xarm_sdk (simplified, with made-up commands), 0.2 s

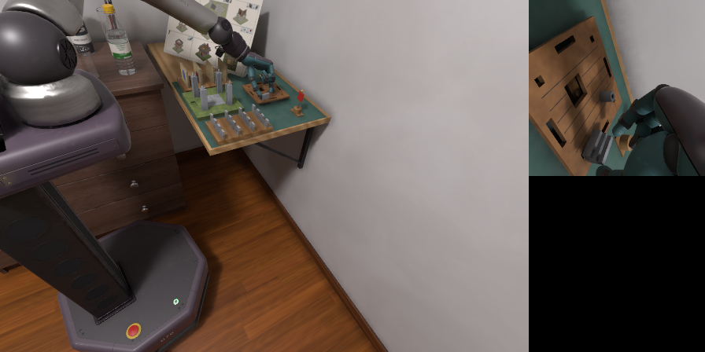R 640 55 841, -3 -58 -82, 100 -5 0, 22, tips 15 21 125, 15 72 125, 7 44 74, -10 40 66, -22 39 60. Base. Camera 68 -573 1293, 48 49 -73, 77 -63 9
arm.set_servo_cartesian([640.3, 54.9, 840.6, 179.9, 35.2, 87.2])
arm.set_gripper_position(191)
arm.move_thumb(14.7, 21.2, 124.6)
arm.move_index(15.0, 71.9, 125.4)
arm.move_middle(6.5, 43.6, 74.2)
arm.move_ring(-10.1, 40.0, 66.1)
arm.move_little(-21.6, 38.8, 59.6)
base.move(0.0, 0.0, 0.0)

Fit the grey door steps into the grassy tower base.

arm.set_servo_cartesian([640.1, 54.3, 831.4, 179.9, 35.2, 87.5])
arm.set_gripper_position(136)
arm.move_thumb(14.7, 25.8, 124.6)
arm.move_index(14.9, 66.8, 125.4)
arm.move_middle(6.5, 43.7, 73.5)
arm.move_ring(-10.0, 39.8, 65.9)
arm.move_little(-21.3, 38.7, 59.7)
base.move(-0.1, -0.1, 0.0)
